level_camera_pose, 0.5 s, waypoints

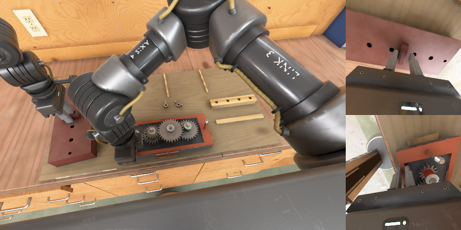R -131 503 176, 0 100 0, -16 0 99, 11. L -371 468 306, -1 100 -1, 27 0 -96, 31. Base. Head -9 57. Camera 563, 0 84 55, 100 0 0
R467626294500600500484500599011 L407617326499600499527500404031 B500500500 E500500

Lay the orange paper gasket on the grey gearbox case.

R467626294500600500484500599000 L407620326499600500527500404031
